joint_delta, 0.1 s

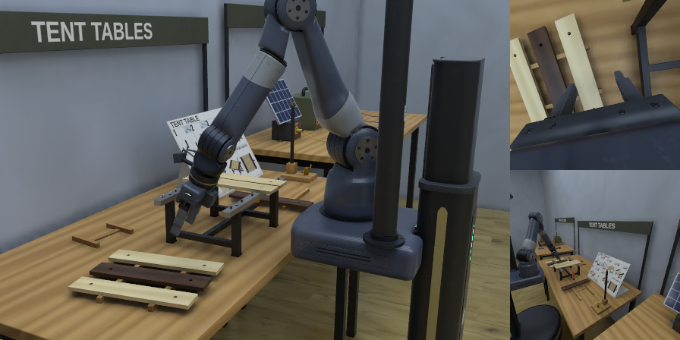R joints -46 34 111 -46 22 78, 395 260 107, 41 5 -91, 14 -99 1, 68. Torso joints 469. Base. Camera -316 1261 563, 44 -86 -26, -89 -46 0

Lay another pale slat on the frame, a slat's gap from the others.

R483562464452484560500 B500500500
